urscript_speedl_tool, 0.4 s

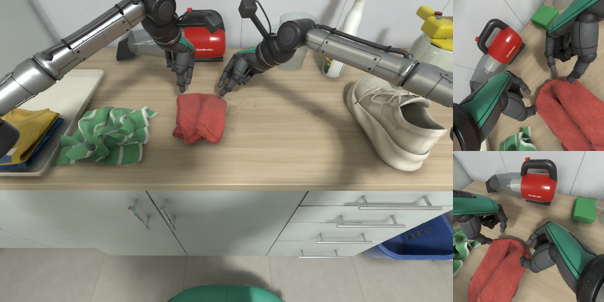R -10 354 482, -61 75 -25, -14 21 97, 19, tips 15 23 124, 15 70 125, 6 44 74, -10 40 66, -21 39 60. L -108 345 485, -8 98 -17, -17 -18 -97, 17, tips 15 -24 124, 15 -69 125, 7 -43 74, -10 -40 66, -21 -39 60. Base. Head 0 46. Camera 1293, 0 80 60, 100 0 0

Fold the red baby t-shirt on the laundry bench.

speedl(in_tool([0.005, 0.010, 0.020, 0.05, 0.07, 0.01]), a=5) # right
rq_move(214) # right
set_thumb([0.000, 0.003, 0.000]) # right
set_index([0.001, -0.002, 0.000]) # right
set_middle([0.000, 0.000, 0.000]) # right
set_ring([-0.002, 0.000, 0.000]) # right
set_little([0.002, 0.000, 0.000]) # right
speedl(in_tool([0.018, -0.005, 0.017, 0.00, 0.00, 0.00]), a=5) # left
rq_move(211) # left
set_thumb([0.000, 0.000, 0.000]) # left
set_index([0.000, 0.000, 0.000]) # left
set_middle([0.000, 0.000, 0.000]) # left
set_ring([0.000, 0.000, 0.000]) # left
set_little([0.000, 0.000, 0.000]) # left
set_base([0.000, 0.000, 0.000])
set_head([0.00, 0.00])
